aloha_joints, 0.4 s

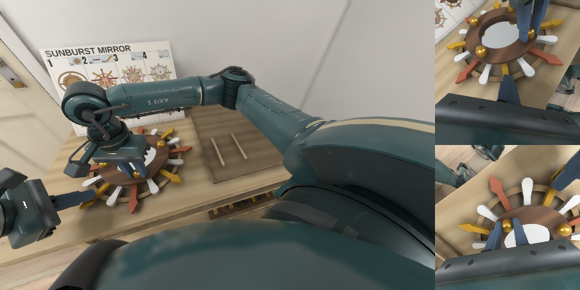R joints 87 17 -82 101 -91 97 -61, 406 -8 849, 0 0 -100, 59 81 0, 24. L joints 109 61 -123 126 -90 26 152, 422 113 836, 31 -65 -70, -94 -13 -30, 0. Torso joints 258. Base. Head -37 46. Camera 93 -49 1187, 56 -42 -72, -61 -80 0
[1.895, 1.062, -2.139, 2.200, -1.572, 0.451, 2.654, 0.00, 1.519, 0.301, -1.438, 1.759, -1.595, 1.691, -1.059, 0.22, 0.258, 0.000, 0.000, 0.000, -0.650, 0.799]

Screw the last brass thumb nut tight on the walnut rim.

[1.892, 1.057, -2.144, 2.197, -1.575, 0.454, 2.657, 0.00, 1.511, 0.301, -1.432, 1.756, -1.601, 1.702, -0.117, 0.13, 0.258, 0.000, 0.000, 0.000, -0.650, 0.799]
